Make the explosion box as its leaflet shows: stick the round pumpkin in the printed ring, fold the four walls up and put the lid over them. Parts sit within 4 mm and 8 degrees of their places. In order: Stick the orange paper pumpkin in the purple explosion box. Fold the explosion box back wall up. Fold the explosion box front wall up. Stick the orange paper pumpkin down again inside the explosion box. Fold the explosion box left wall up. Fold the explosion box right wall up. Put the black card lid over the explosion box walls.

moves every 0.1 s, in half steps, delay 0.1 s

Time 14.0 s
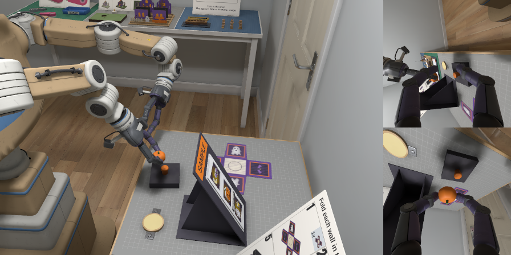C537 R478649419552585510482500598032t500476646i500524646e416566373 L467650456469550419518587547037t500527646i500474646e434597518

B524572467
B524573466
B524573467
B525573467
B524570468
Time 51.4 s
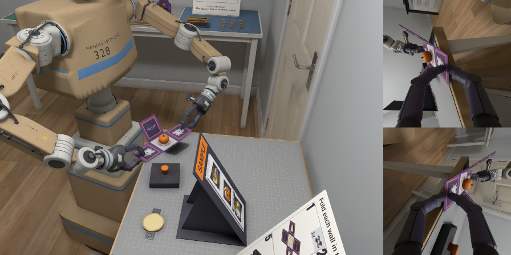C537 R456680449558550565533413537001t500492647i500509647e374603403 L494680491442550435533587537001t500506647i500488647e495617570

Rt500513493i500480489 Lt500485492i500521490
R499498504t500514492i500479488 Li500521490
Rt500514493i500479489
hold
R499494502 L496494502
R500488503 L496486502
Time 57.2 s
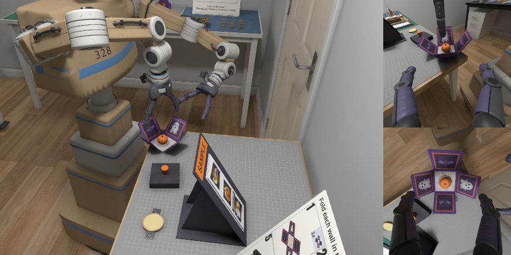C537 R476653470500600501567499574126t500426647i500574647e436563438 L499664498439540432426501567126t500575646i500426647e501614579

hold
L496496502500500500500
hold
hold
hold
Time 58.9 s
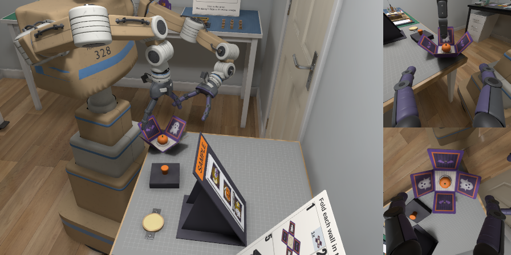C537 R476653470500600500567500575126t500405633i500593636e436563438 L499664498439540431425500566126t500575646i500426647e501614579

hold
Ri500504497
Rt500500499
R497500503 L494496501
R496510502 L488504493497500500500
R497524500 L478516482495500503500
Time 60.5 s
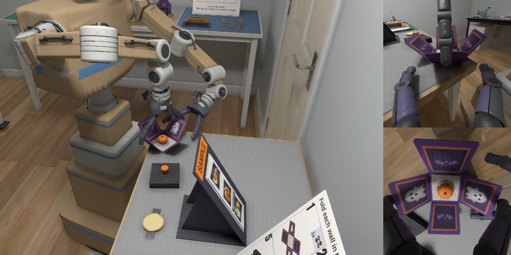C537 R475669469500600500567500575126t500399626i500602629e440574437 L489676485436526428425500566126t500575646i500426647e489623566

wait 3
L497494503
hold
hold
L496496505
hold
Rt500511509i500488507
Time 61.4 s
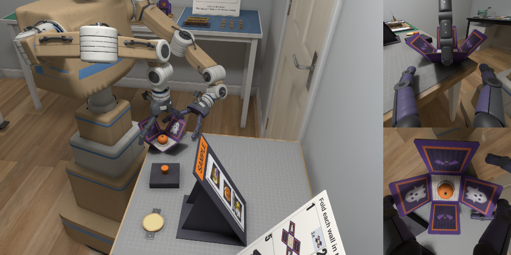C537 R475669469500600500567500575126t500399626i500602629e439574437 L489676485436526428425500566126t500575646i500426647e489623565

R499496502t500512510i500487508 L493496502
R499492502t500512510i500488508 L493496499
R499490502t500500499i500501500 L490494497
R499490502t500500499i500498501 L488496496
R499490502i500498502 L487496494
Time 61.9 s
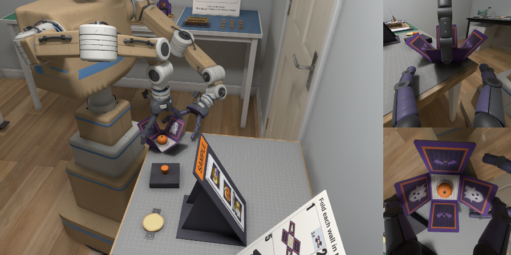C537 R475668469500600500567500575126t500407633i500594635e439574437 L488676484436526428425500566126t500575646i500426647e489623565

R496488502t500504503i500493504 L488496493
R496488502t500500501i500499500 L485494490
R499490502t500509507i500488507 L483494489
R499492502t500509507i500487508 L480494486
Rt500511508 L480496486
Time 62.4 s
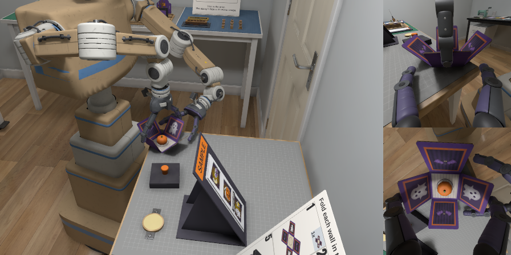C537 R475666469500600500567500575126t500414639i500583641e439572437 L485676481436526428425500566126t500575646i500426647e487623563

Rt500510507i500489506 L479496485
R499498502t500497498i500489503 L479496485e494504495
Rt500499499i500498501 L480496484e495504496
R499500502t500505501i500493503 L483496486e495504496
R499502502t500512505i500490504 L482494488
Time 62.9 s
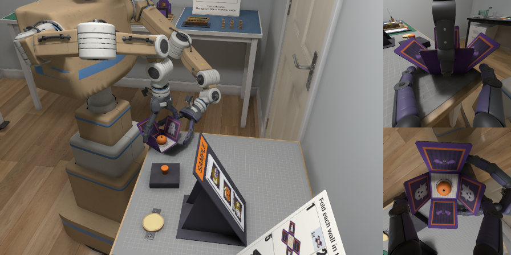C537 R475666469500600500567500575126t500420643i500573646e439572437 L481676476436526428425500567126t500575646i500426647e486624561

R497502503t500511505i500487504e503498505 L485494490
R497502503t500510504i500487502 L488496493
R499502502t500508503i500490501 L488496496
Rt500506502i500492500 L488496498
R499500502t500505501i500494500
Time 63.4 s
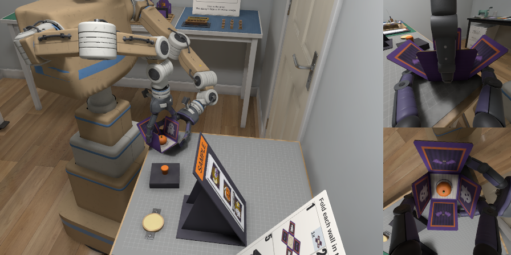C537 R475667469500600500567500575103t500435649i500555650e439572437 L478676473436526428425500566126t500575646i500426647e484624560

Rt500505500i500495499
Rt500505499i500495499
Rt500505499i500495499
Rt500507499i500494499
Rt500508499i500493498
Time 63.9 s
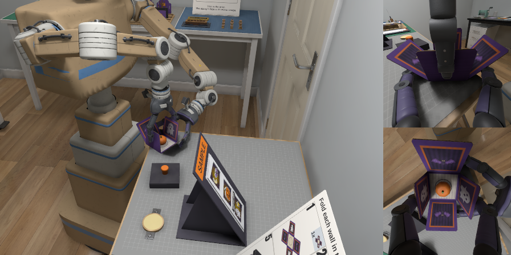C537 R475667469500600500567500575087t500444648i500547649e439572437 L478676473436526428425500566126t500575646i500426647e484624560

Rt500508499i500492498
R497496503t500509499i500490498
Rt500511498i500489498
Rt500511498i500489498
Rt500510498i500490498
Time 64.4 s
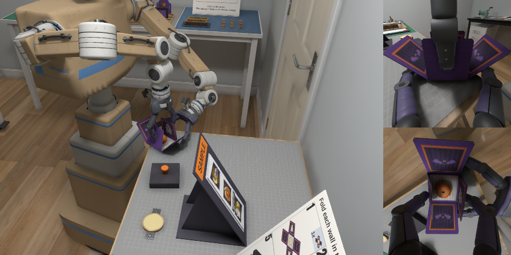C537 R475667470500600500567500575059t500459646i500534646e439572437 L478676473436526428425500566126t500575646i500426647e484624560

Rt500511499i500488498
Rt500511499i500489498 L496496502t500497500i500504500
Rt500510499i500490498 L493496499t500495500i500505500
Rt500509499i500491499 L490494497t500495500e499502502
L490494497t500496500i500504500e502504504
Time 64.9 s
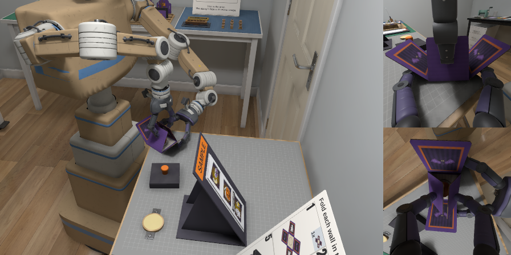C537 R475667470500600500567500575030t500473644i500520644e439572437 L478676472436526428425500566123t500570646i500431647e484624560

Rt500503500i500498501 L490496497t500496500i500504500e500504503
Rt500502501i500498501 L490496497i500504500e497502497
Rt500502500i500498500 Lt500497500i500504500e495500496
Rt500503500i500496500 Lt500497500i500504500
Ri500498500 L495496503t500497500
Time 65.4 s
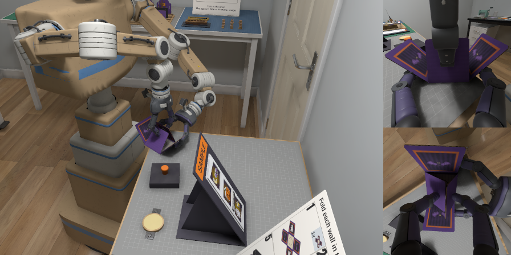C537 R475667470500600500567500575023t500477645i500516644e439572437 L477676471436526428425500566112t500565646i500437647e484624560

Ri500500501 Lt500497500i500503500
Rt500501501 Lt500497500i500503500
Rt500500501i500501501 Lt500497500i500504500
hold
Lt500503500i500504500
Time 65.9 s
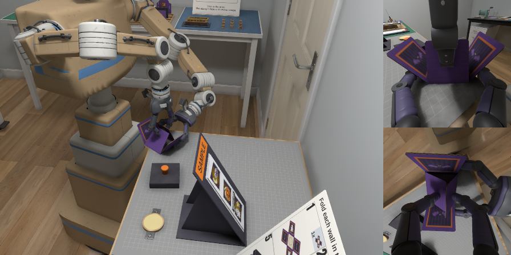C537 R475667470500600500567500575023t500477646i500517646e439572437 L476676471436526428425500566103t500560646i500441647e484624560

Lt500503500i500504500
hold
Li500504500
Lt500494501i500505501
Lt500488501i500513501
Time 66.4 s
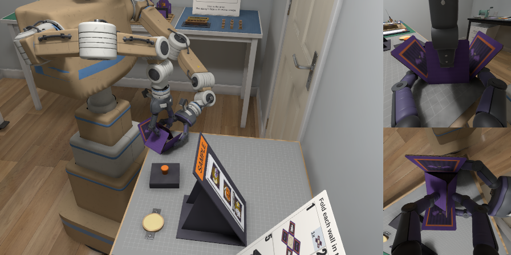C537 R475667470500600500567500575024t500477646i500518646e439572437 L476676471436526428425500566101t500562646i500445647e484624560

Lt500483501i500521500
Rt500498500i500506500
Lt500487499i500518498
Lt500486498i500517497
Rt500499500i500504500 Lt500485498i500518497
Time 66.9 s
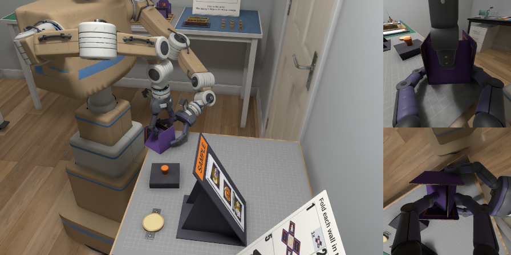C537 R475667470500600500567500575030t500476646i500523646e439572437 L476676471436526428425500566076t500549647i500458647e484624560

Rt500499500 Lt500484499i500520497
hold
Li500521497
hold
R499494502t500492500i500508500
R499478502t500489500i500511500
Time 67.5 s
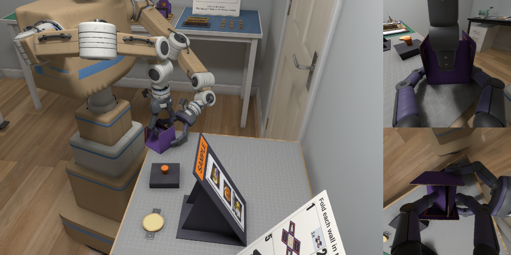C537 R475667470500600500567500575034t500475646i500525646e439572437 L476676471436526428425500566075t500548646i500457647e484624560

R497460500t500490500
R499442494
R502432481500498500500
R505438453500492500500
R505454427500482500500
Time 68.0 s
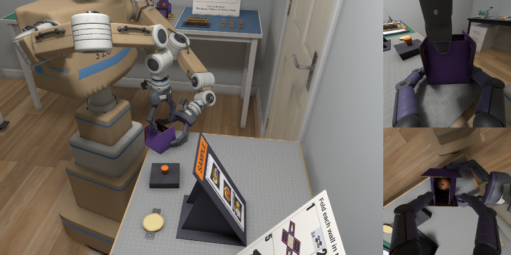C537 R475655466501600500566499575056t500463646i500536646e434564435 L476676471436526428425500566075t500548646i500457647e484624560

R509476407499466502500
R510492395499450502500e475492477
R510506389500440500500e481496482
R508506391498436499500e485502483
R509506399498440499500e495518483
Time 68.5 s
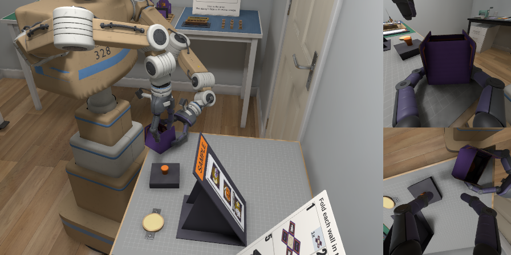C537 R478652441500600501532499595056t500463646i500536646e427562428 L476676471436526428425500566075t500548646i500457647e484624560

R507506415498448499500e503520490
R504504441497464500500e505516497
R501500473496482499500e507510501
R501498493
R499498502498498499500
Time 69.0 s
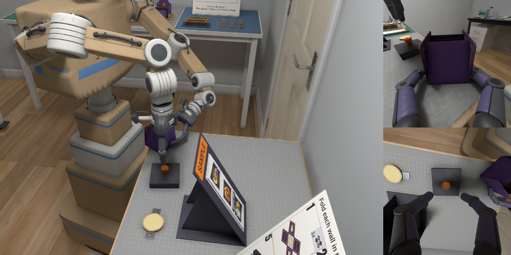C537 R480653424500600500500500600056t500463646i500536646e427565426 L476676471436526428425500566075t500548646i500457647e484624560

R497498503
hold
R497500503t500505500i500495500
R497516503
R497536503t500505500e512536494
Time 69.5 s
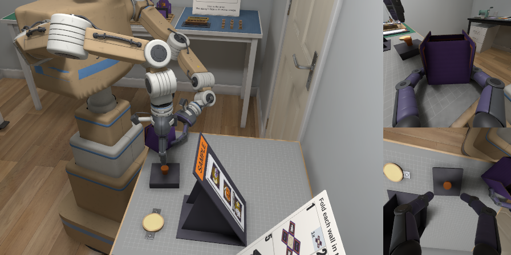C537 R479655424500600500500500600050t500467646i500533646e427566426 L476676471436526428425500566075t500548646i500457647e484624560

R499552502i500497500e513546493
R499556502t500506499i500492499e514544496
R499548504t500502500i500497500e513538497
R499538504t500499500i500501500e513528503
R497522503i500503501e509518502
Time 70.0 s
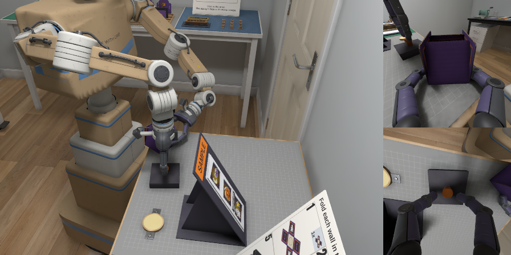C537 R480668424500600500500500600040t500471646i500528646e429575424 L476676471436526428425500566075t500548646i500457647e484624560

R497508503
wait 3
R499496502
Rt500501500i500499500
Rt500504500i500495500
hold
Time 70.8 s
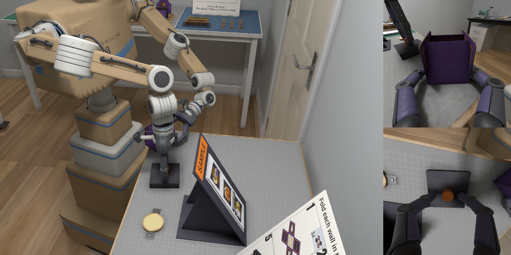C537 R480670424500600500500500600042t500470646i500529647e429576423 L476676471436526428425500566075t500548646i500457647e484624560

Rt500504500i500495500
Rt500504500i500495500
Rt500504500i500495500
Rt500504500i500495500
Rt500504500i500495500
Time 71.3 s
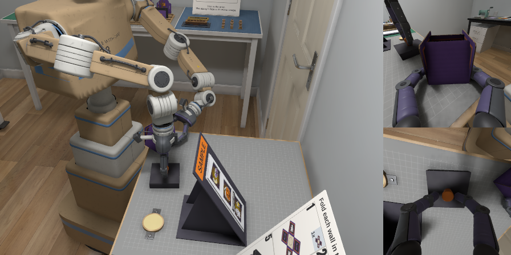C537 R480670424500600500500500600028t500477646i500521647e429576423 L476676471436526428425500566075t500548646i500457647e484624560

Rt500504500i500495500
Rt500504500i500495500
Rt500504500i500495500
Rt500501500i500496499
Rt500504498i500492496
Rt500508497i500487495
Ri500488495
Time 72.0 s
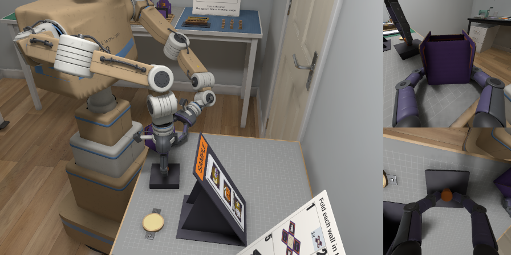C537 R480670424500600500500500600020t500480646i500516646e429576423 L476676471436526428425500566075t500548646i500457647e484624560

Rt500509497i500488496
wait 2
R497482503
R498464506500504500500
R496440515500518500500
R491426527500532500500
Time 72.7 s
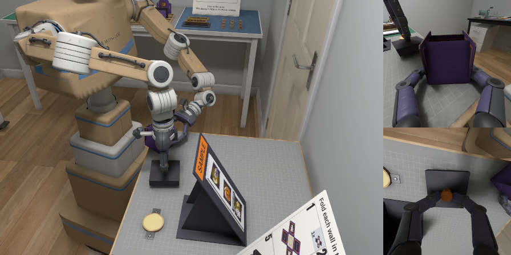C537 R479663425501600500505500600019t500481646i500516646e428573424 L476676471436526428425500566075t500548646i500457647e484624560

R491414539500544500500
R490414551502554501500e495448522
R487434567502552501500e500448528
R485456583500546503500e505460529
R482478596500538503500e513478526
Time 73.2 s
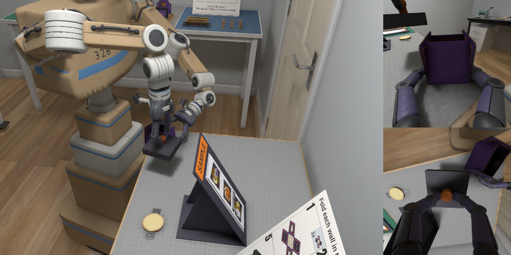C537 R477647437501600500542500591019t500481646i500516646e425563426 L476676471436526428425500566075t500548646i500457647e484624560

R481494603502532501500e517484529
R481502603500528500500e523490532
R482504596500524500500e526498531
R487506577502516501500
R490508556503510500500
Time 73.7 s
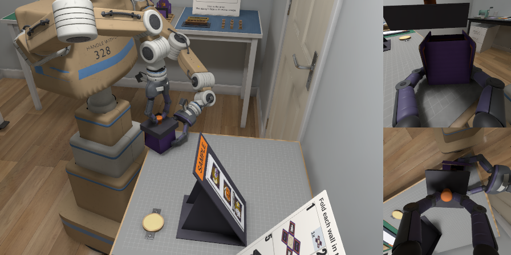C537 R473647463500600499565500576019t500481646i500516646e430558434 L476676471436526428425500566075t500548646i500457647e484624560

R494506533
R495502516
R497498507502500501500
hold
hold
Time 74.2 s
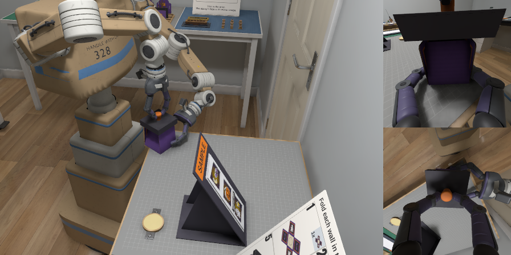C537 R472648467500600500566500575019t500481646i500516646e432559436 L476676471436526428425500566075t500548646i500457647e484624560

R499498502
R500500500
R500502500
R500504500
R499508502
R497510503
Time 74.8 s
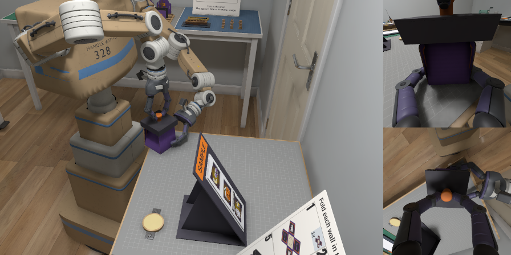C537 R473649467500600501566499575019t500481646i500516646e432560435 L476676471436526428425500566075t500548646i500457647e484624560

R497510503
R499508502
R499508502
R499510502
R496510502
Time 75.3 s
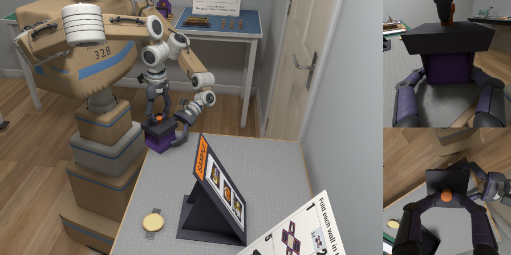C537 R473652467500600500566500575019t500481646i500516646e433562435 L476676471436526428425500566075t500548646i500457647e484624560

R497510503
R499508502
R499506502
hold
hold
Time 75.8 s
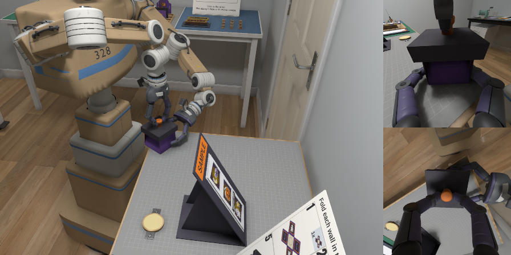C537 R473655467500600500566500575019t500481646i500516646e434564435 L476676471436526428425500566075t500548646i500457647e484624560

hold
Rt500505499i500493498 Lt500491500i500513499
R499498502t500501500i500499500 Lt500498500i500502500
Rt500498500i500502500 Lt500502500i500498500
R499496502t500496500i500504500 Lt500504500i500496500
R497494503t500492500i500509500 Lt500508500i500491500
R497490503t500482500i500519500 L499494507t500519499i500477499
